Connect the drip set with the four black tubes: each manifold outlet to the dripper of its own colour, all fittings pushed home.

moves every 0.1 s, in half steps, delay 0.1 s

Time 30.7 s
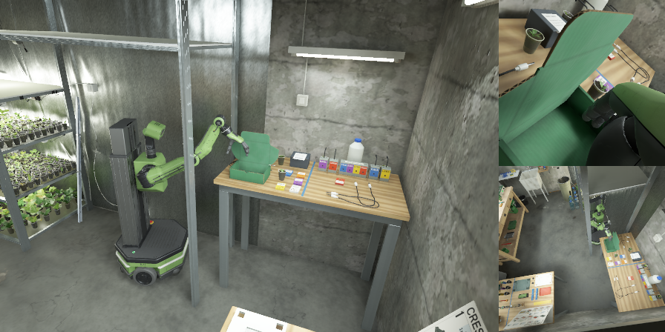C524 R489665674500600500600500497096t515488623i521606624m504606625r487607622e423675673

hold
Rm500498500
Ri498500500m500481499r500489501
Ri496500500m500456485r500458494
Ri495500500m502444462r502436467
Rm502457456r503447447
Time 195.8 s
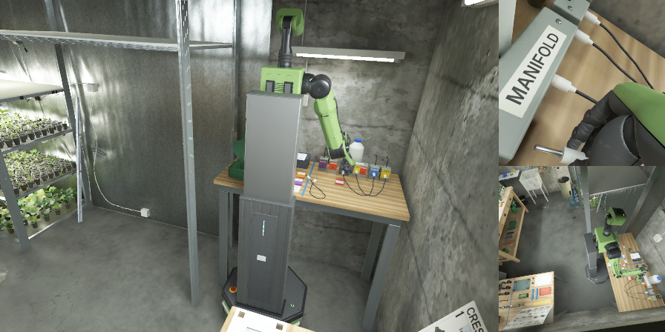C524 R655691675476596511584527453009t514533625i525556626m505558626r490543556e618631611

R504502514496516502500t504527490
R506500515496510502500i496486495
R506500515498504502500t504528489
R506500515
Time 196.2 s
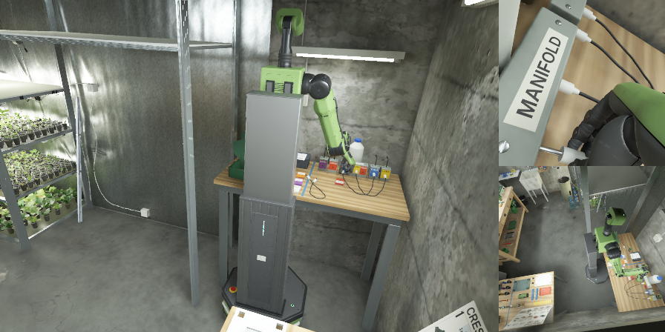C524 R656691678475596511579527445009t514533625i524556626m507557626r490543556e619630617

R504500514
Rt504529489i496485494m499487494
R501500504500500500500t505530488i496484493m499486493
hold
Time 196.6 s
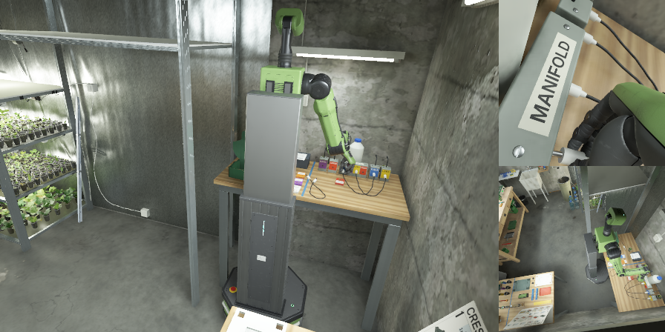C524 R657691680474596512578528445009t513533625i524556626m507558626r490543556e619630620

R500500500t504527490i497486494m498488494
Rt504524491i498487495m498489495
hold
hold
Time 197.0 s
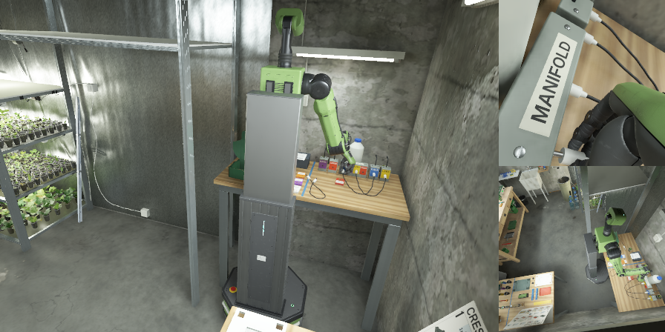C524 R657691680474596512578528445009t513533625i524555626m506558626r490543556e619630620

R503496510498502502500t505533486i495483493m499485492
R505494522497502504500t506538482i494481491m499482490
R507496527499494504500t507541479i494479490m499481489
R510498529504484501500t509544476i494477489m500478488
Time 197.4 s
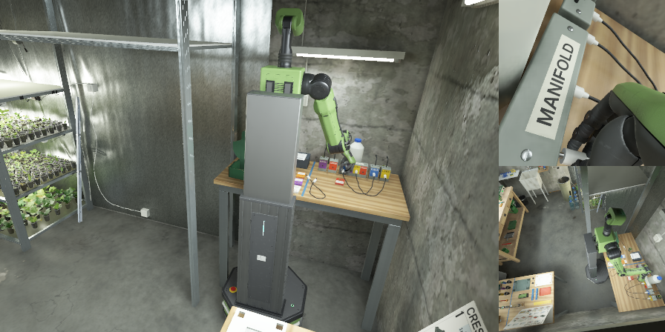C524 R657691682472595510577529444008t511534625i525555626m503558626r490543556e620629623

R510498531508484499500t511547472i493476487m502477486
R508498531506488499500t511547472i493475487m501476486
R509496537506492499500
R511496543506496501500
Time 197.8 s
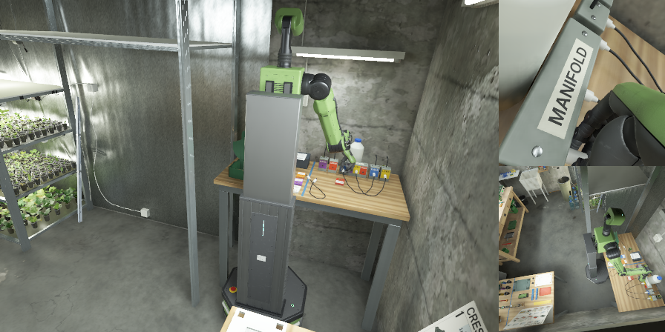C524 R658691683470595509582530451007t511535624i524556626m505558626r490543556e620628625

R512494547
R510494549
R512494549
hold
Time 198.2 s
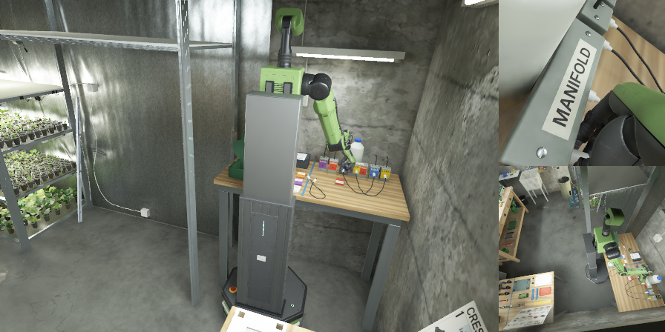C524 R658691684469595508581531450007t509536624i524556626m503560627r490543556e620627627

R512494547
R512494547510496497500
hold
Rt513546472i494472486m501473484
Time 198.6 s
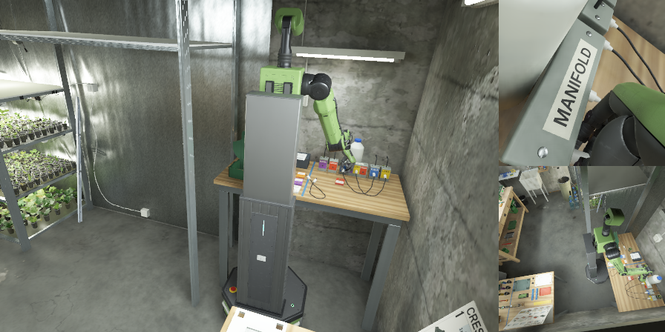C524 R658691684469595508581531450007t509536624i524557627m503560627r490543556e620627628

R514494551t513547471i493472485
R517492552
hold
R517490554
R515490555
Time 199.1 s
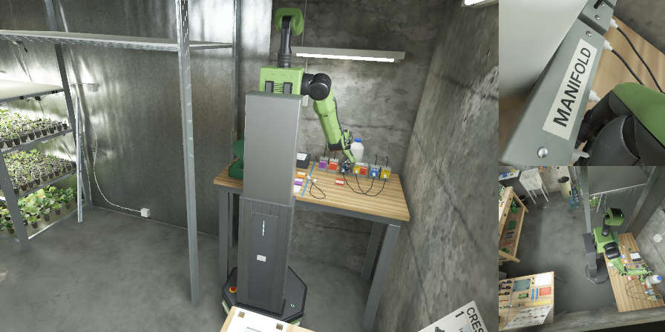C524 R658691684468595507581531450007t510536624i525556627m504560627r490543556e621627628

R511492555
hold
R511494555
R513496555
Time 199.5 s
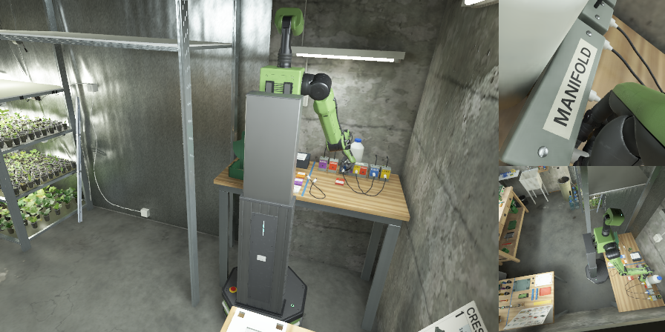C524 R658691684468595507581531450007t510537624i525557627m504561627r490543556e620627628

R515498555
R517496554
hold
R517494554
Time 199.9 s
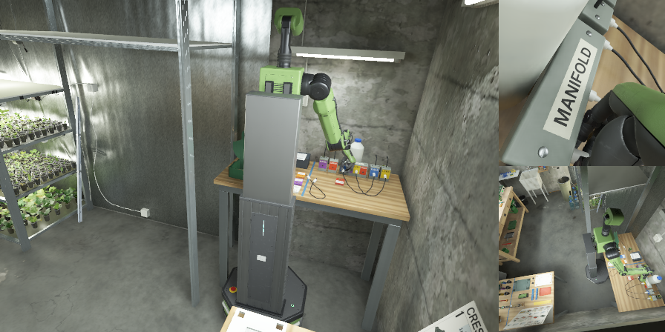C524 R658691684468595507581531450007t509537624i525557627m504561627r490543556e621627629

hold
hold
hold
R506498533t517539476i495482490m498473484
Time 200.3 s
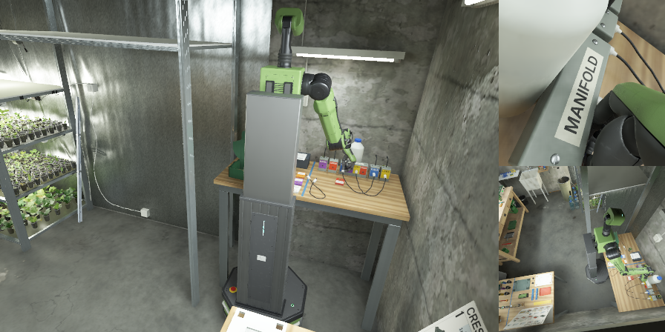C524 R659690687469595509581531450000t504544621i523548623m506559627r490543556e621626630

R510498533
R510496533
R506496533
R502498534
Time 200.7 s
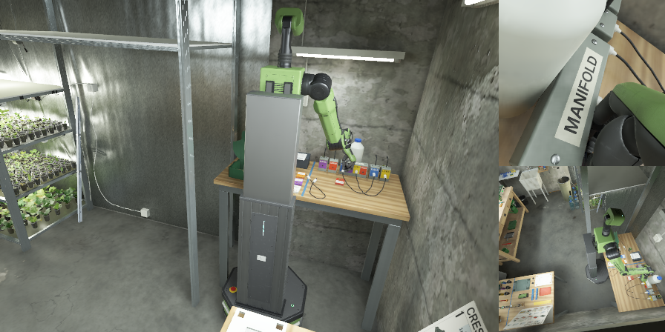C524 R659690687469595510581532450000t504545620i522548624m506560627r490543556e621626630

R500500534506494499500
R500504534
R504506532t517538475i495480489m498471483
R506506531
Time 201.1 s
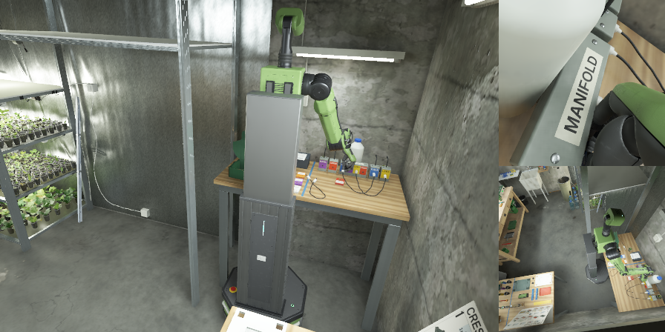C524 R659690687469595510581532451000t504545620i522548624m506560627r490543556e621627630

R508506531
R508504531
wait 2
R504502514504494498500t517535479i496483491m498475485r500500501
R502500498503494496500t514516493i499497497m499487492r500498504
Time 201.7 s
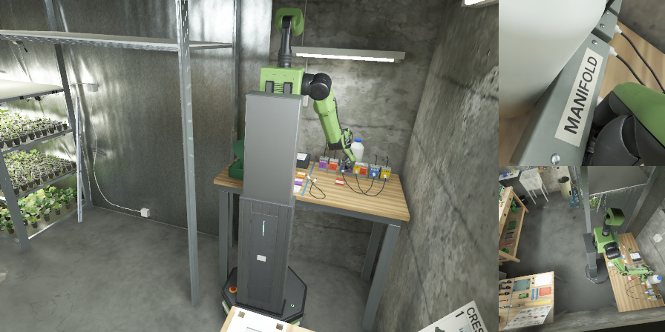C524 R659690687469595510581531451000t504545621i522548624m506560627r490543556e621627630

R501500496501496496500t510492502i502515502m500502497r500498508
R500502498t509482504i502517502m500508499r500499507
R502504498t510479504i502521503m500508500r500499506
R504504498t507480502i501519501m500507500r500499504
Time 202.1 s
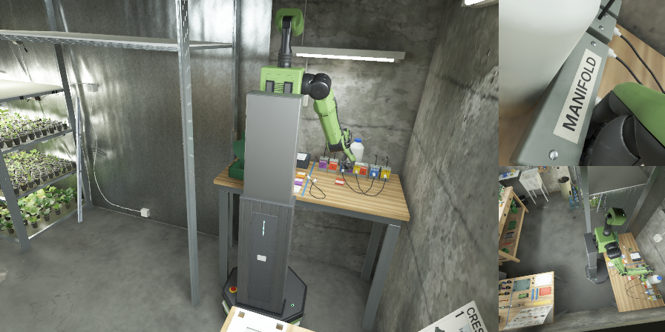C524 R658689687471595511583530453003t511540622i523554624m506562625r490541562e620628626

R504502498t502493500i500510500m500502500
Ri500501500r500500501
R498500498t500501500i500496500
R496500497t500502500
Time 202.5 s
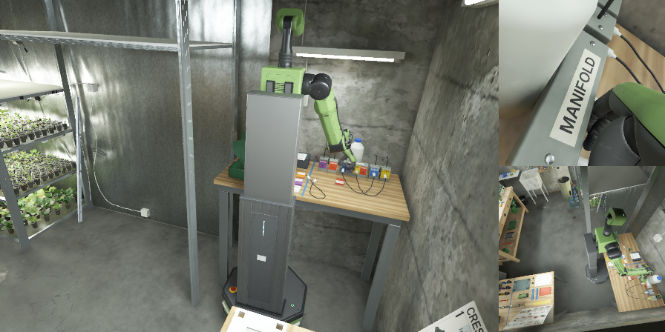C524 R659690686471595510583530453031t516524624i524572625m507568625r490540566e621628625

R495502489
R494504483500500498500t499502500
R494506481
R494504483
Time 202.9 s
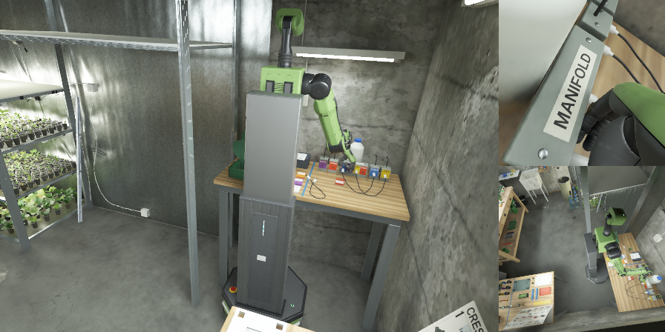C524 R658690684472595510583529453027t516526624i524567625m507567625r490540566e620629623

R495502489
hold
hold
hold
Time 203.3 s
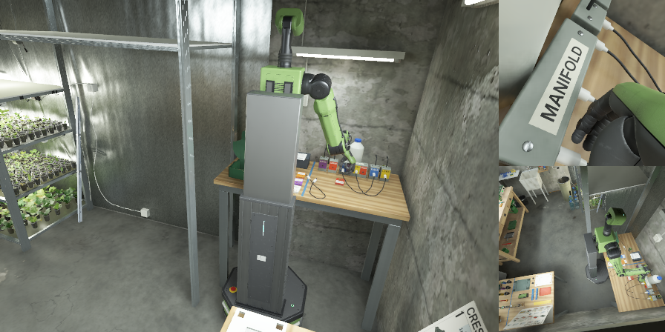C524 R657691682473596510583529453026t515527624i524567625m507567625r490540566e620630620

hold
R497502504506498497500
R495504509510498497500
R495502505508498497500
R498500502
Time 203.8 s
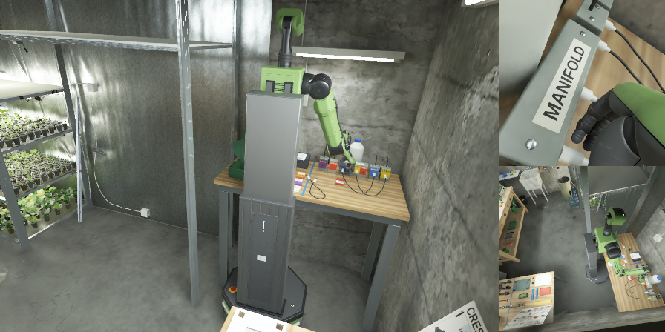C524 R657691683474596513584529455026t515527624i524567625m507567625r490540566e619630619

hold
hold
hold
hold
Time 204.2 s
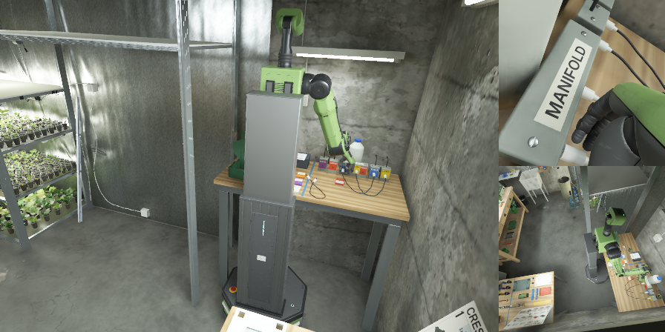C524 R657691683474596514584530455026t515527624i524567625m507567625r490540566e619630618

Rt500504500i500496500m500495500
hold
Ri500496500m500495500
Rt500503500i500495500m500495500
Rt500503500m500495500
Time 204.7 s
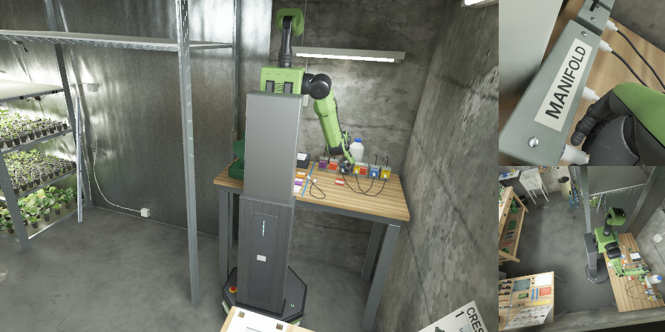C524 R657691683474596514584530455018t515530624i524564625m507563625r490540566e619630618

Ri500495500m500495500
Rt500499500i500495500m499500500
Ri500495500m500501499
Rt500505499i499498499m500496498
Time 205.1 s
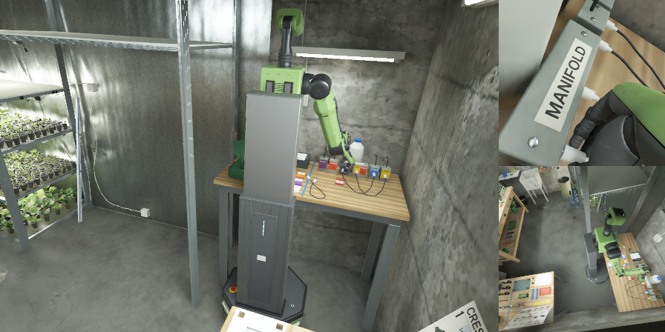C524 R657691683474596514584530455013t515531624i524559626m506560626r490540566e619630618

Rt501515496i498494497m500491497r500500498
Rt502517495i498493497m499491497r500500497
Rt502518494i499492497m499491496
Rt502519494i499491497m499490496r500500497
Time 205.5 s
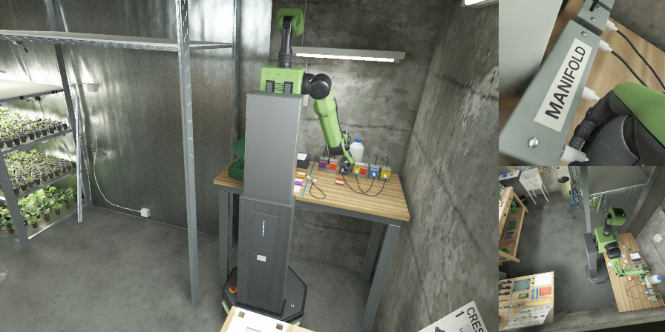C524 R657691683474596514584530455011t515532624i523558625m506558625r490540564e619630618

Rr500500497
hold
Rr500500497
hold
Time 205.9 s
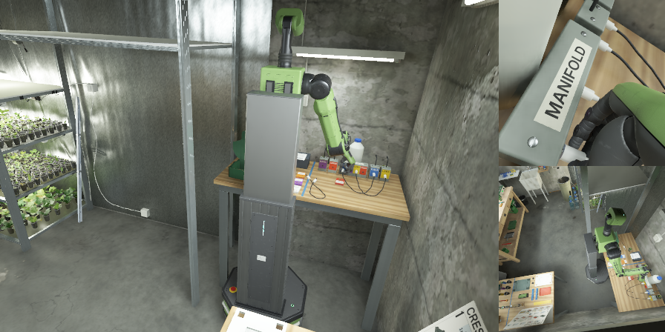C524 R657691683474596514584530455010t515533624i524557625m506557625r490540561e619630618

hold
Rr500501497
hold
hold
Rr500501499
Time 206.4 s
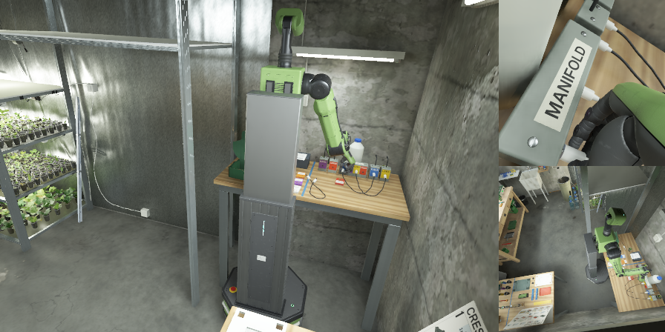C524 R657691683474596514584530455010t515533624i524557625m506557625r490541557e619630618

hold
R500502500
hold
R500502502
Rt502521492i498490496m500489495r500501500
Rt502523491i497489495m500489494
Rt503530487i497485494m499485492
R503500512500500502500t506541477i496479490m498479487
R505500524t506543475m499478487
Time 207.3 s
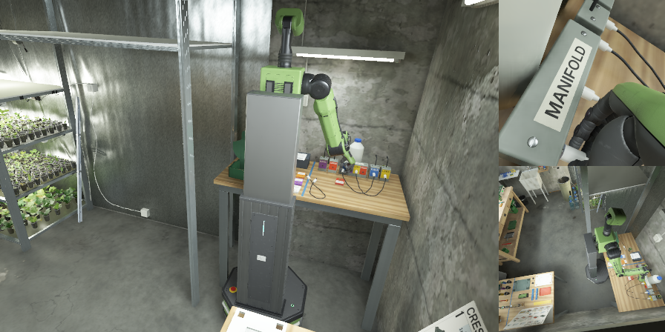C524 R657691683474596514584530455009t515533624i523557625m506557625r490543556e619630619

R506498531t507543475i496477489m500477487
R509496537504500501500m499476486
R509494541
R510494547506498501500
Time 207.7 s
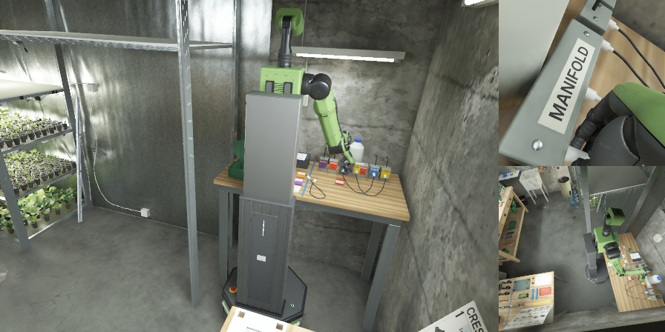C524 R657691684472595513583531454008t512535623i523557625m505558625r490543556e619629622

R510494547
R510494547
hold
hold
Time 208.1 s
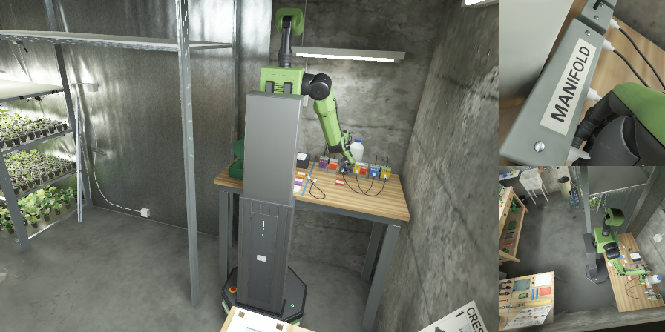C524 R657691684471595512583531453008t511536623i524557625m505559626r490543556e619629624

R513492551t510543474i495476488
R513492555
R515490555
hold
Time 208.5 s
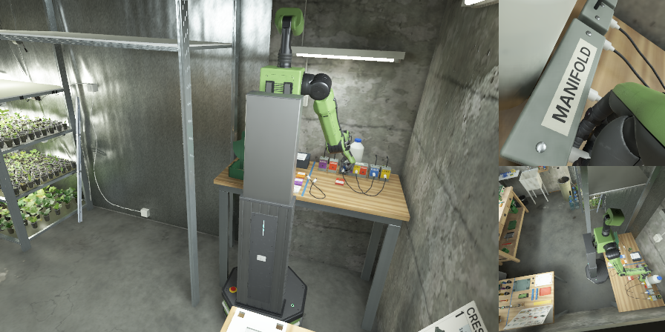C524 R657691684471595512583531453008t511536623i524558625m504560626r490543556e620629625

R513490553
R509490553
R507492554
R507494554510496499500
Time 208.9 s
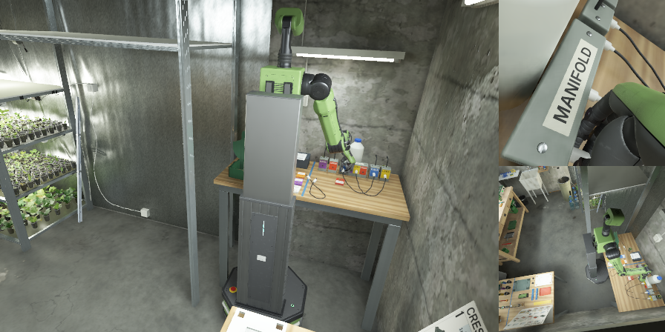C524 R657691684471595511583531453008t510537623i524558625m504561626r490543556e620628625

R508498545
R509500535
R509498535
hold
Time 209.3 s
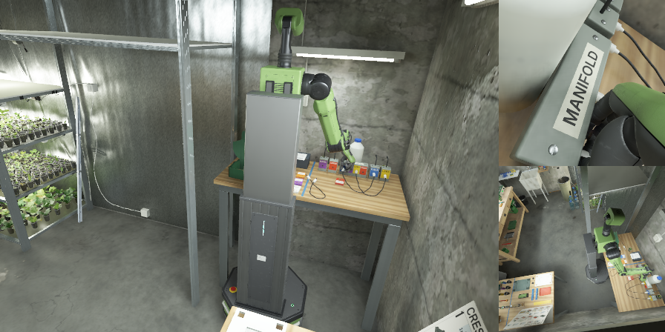C524 R658691687471595512583532454008t511537623i525559626m505561626r490543556e620628626

hold
R506500519508498497500
R505504505507498495500
R504506498505496495500
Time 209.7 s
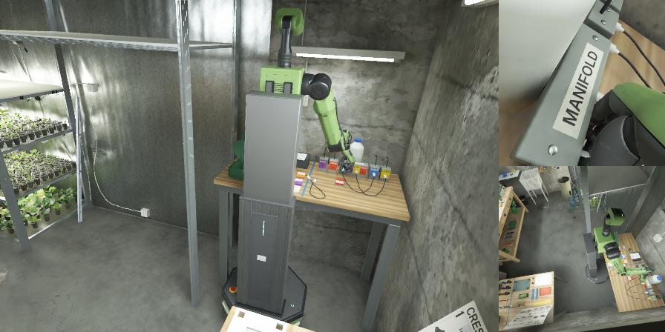C524 R658691686471595513583531454008t512537623i525559626m505560626r490543556e620628625

R501506496
R503506494502498498500
R503506496500500500500
hold
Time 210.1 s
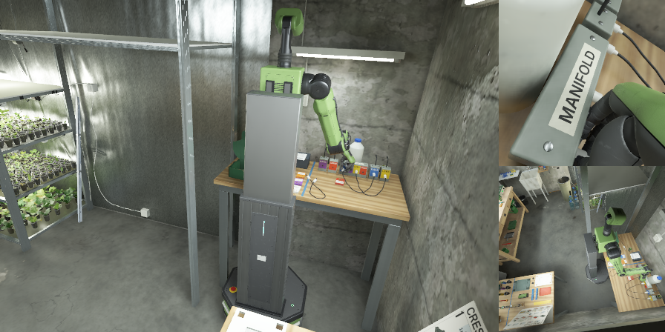C524 R658691686473595515584530456008t514536623i525558626m506559626r490543556e619629622

hold
Rt505534483i495481492m499480490
Rt501513496i498493498m500493497
R504506498t500499500i500501500m500501500
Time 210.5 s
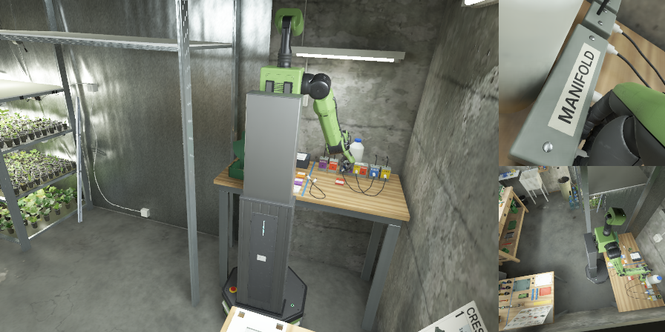C524 R658691686473595514584530455008t514536623i525558626m506559626r490543556e619629622

Rt499499500i500503500m499502500
Rt500498499i500504500m499504500
Rt500498499i500505500m499504500
Rt501494500i499507500m500507500r500498504
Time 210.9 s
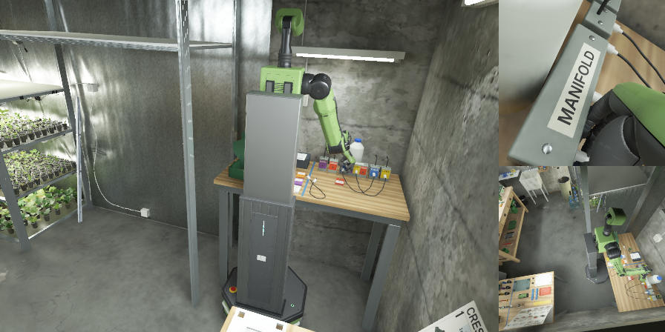C524 R658691686473595515584530455015t514532624i526561626m506561626r490543556e619629622

Rt501494500m501505499r500497506
Rt502495501i499503500m501503499r500497507
R500496498t501499501r500499506
R495470489494500499500i499500500
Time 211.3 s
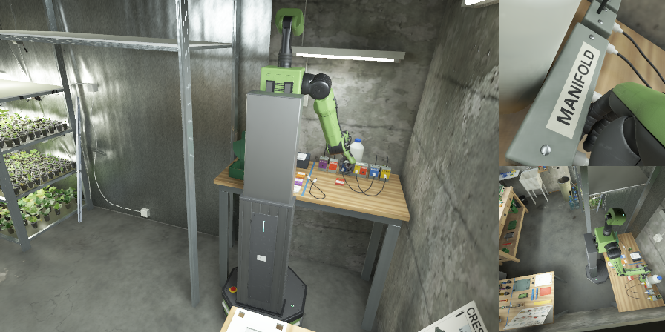C524 R658692685473595514584530455027t515526624i525567626m506567625r490540562e619629622

R491448473490502499500
R479464442490514497500r500500501
R469500413491528495500
R463522396495536493500
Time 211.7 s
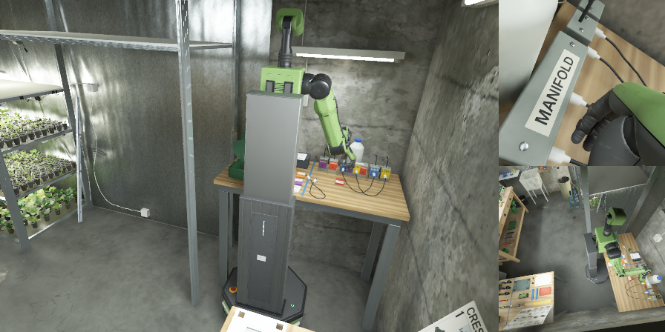C524 R656685679475596510583527451026t515526625i524567626m506567625r490540565e620630617

R460522392497538490500
R458518392495538491500
R458514392495538489500
R460506392495536489500
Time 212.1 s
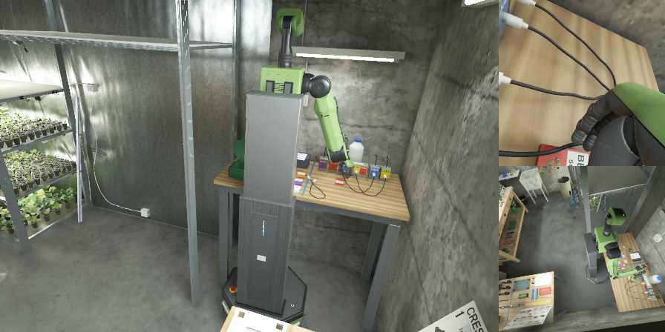C524 R649689658484598513569520430026t515526625i524567626m506567625r490540566e616632599

R460500392496534486500
R461494396496534486500
R461490398494534487500
R465486412495528489500
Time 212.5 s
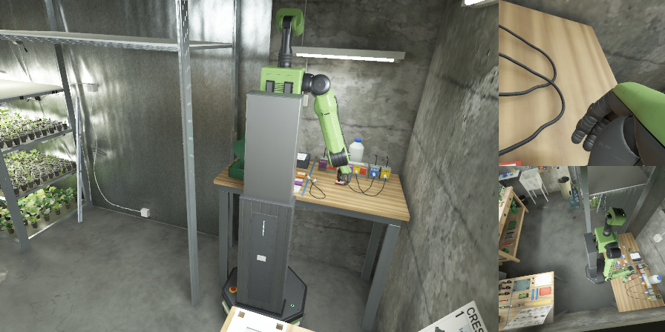C524 R641689635497599512550512414026t515526625i524567626m506567625r490540566e611630580

R471484429497522490500
R483490458497514494500
hold
hold
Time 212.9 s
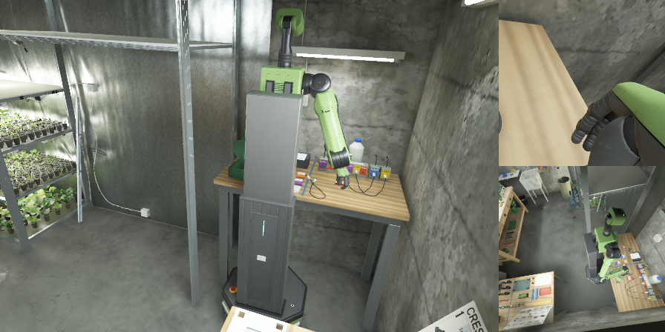C524 R635686620506599510536507407026t515526625i524567626m506567625r490540566e608626569

hold
hold
hold
B500500503
